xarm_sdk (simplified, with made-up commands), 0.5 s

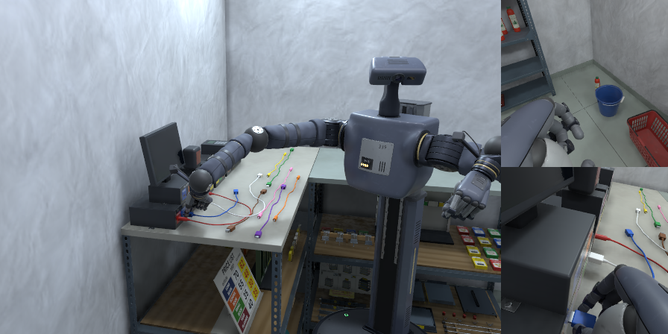R 627 -424 38, 19 -43 -88, -89 -46 4, 4, tips 13 35 123, 15 62 126, 7 45 62, -11 43 56, -22 42 51. L 399 361 193, 17 -47 -86, -94 -34 0, 15, tips 17 -26 106, 17 -68 108, 7 -44 74, -10 -40 66, -21 -39 60. Base. Camera 1486 763 636, -67 -68 -29, -71 70 0
right.set_servo_cartesian([627.1, -423.6, 38.3, 177.5, -27.9, -61.4])
right.set_gripper_position(32)
right.move_thumb(12.6, 34.6, 123.1)
right.move_index(15.3, 61.6, 126.0)
right.move_middle(6.8, 44.8, 62.4)
right.move_ring(-10.5, 42.7, 55.7)
right.move_little(-21.9, 41.8, 50.7)
left.set_servo_cartesian([398.6, 360.8, 192.6, 179.9, -30.3, -70.0])
left.set_gripper_position(134)
left.move_thumb(17.1, -25.7, 106.4)
left.move_index(17.0, -68.1, 108.2)
left.move_middle(6.6, -43.6, 74.0)
left.move_ring(-9.5, -40.4, 65.7)
left.move_little(-21.1, -38.8, 59.8)
base.move(0.0, 0.0, 0.0)

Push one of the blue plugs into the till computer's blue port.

right.set_servo_cartesian([633.2, -431.1, 35.2, 177.7, -27.9, -61.4])
right.set_gripper_position(0)
right.move_thumb(19.2, 64.4, 109.5)
right.move_index(22.6, 26.5, 108.3)
right.move_middle(6.8, 44.9, 63.3)
right.move_ring(-10.7, 42.9, 55.4)
right.move_little(-21.5, 41.8, 50.7)
left.set_servo_cartesian([399.5, 359.8, 192.6, 179.8, -30.2, -70.0])
left.move_thumb(17.0, -25.6, 106.4)
left.move_index(16.8, -68.1, 108.1)
left.move_middle(6.6, -43.6, 74.1)
left.move_ring(-9.5, -40.0, 65.4)
left.move_little(-20.9, -38.8, 60.0)
base.move(-0.2, 0.0, 0.0)
